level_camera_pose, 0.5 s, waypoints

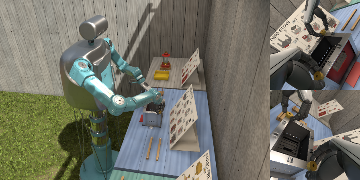R 144 937 1321, 0 100 -1, 58 1 81, 25, tips 14 27 124, 24 67 125, 6 67 125. L 65 936 1495, -1 100 -1, -86 0 50, 23, tips 16 -27 124, 24 -65 125, 6 -66 125. Base. Camera 1073, -2 50 87, 100 3 0
R536734580500600499558501581025t500500500i500500500m500500500 L516734624499600499414500550023t500500500i500500500m500500500 B500500500

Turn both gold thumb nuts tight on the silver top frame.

R536734580500600500490500599020t501502500i500499501m500498500 L516734624500600500402500480012t500490497i499503499m500505498
